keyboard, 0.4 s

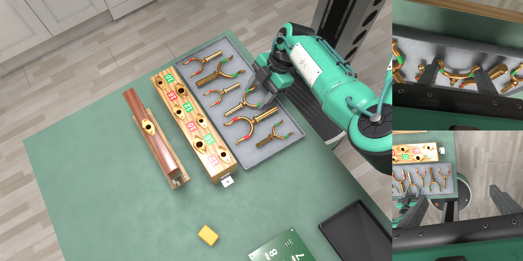R -184 449 630, 0 100 0, -60 0 80, 110. L 87 824 464, -42 88 -23, 49 0 -87, 60. Camera 844, -10 91 40, 99 11 0

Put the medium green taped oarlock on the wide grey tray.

L> f2 x10
